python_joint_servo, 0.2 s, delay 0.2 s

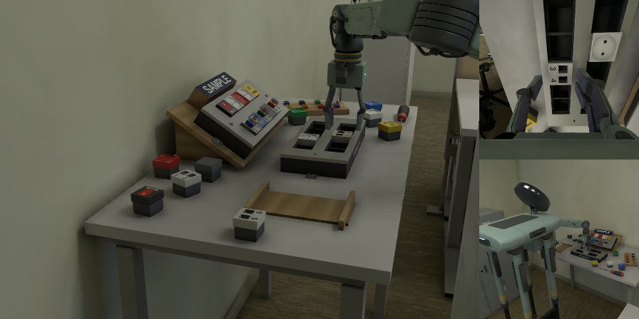R joints -49 109 89 114 72 83 -150, 664 -74 80, 0 0 -100, 100 -6 0, 60. Torso joints 619. Base. Camera 528 1223 464, 28 -89 -35, -96 -29 -1
arm.servo_j([-0.853, 1.907, 1.552, 1.981, 1.251, 1.457, -2.623])
arm.gripper.move(0.060)
torso.move(0.619)
base.move(0.000, 0.000, 0.000)

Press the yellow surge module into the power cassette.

arm.servo_j([-0.730, 1.923, 1.478, 2.075, 1.217, 1.480, -2.464])
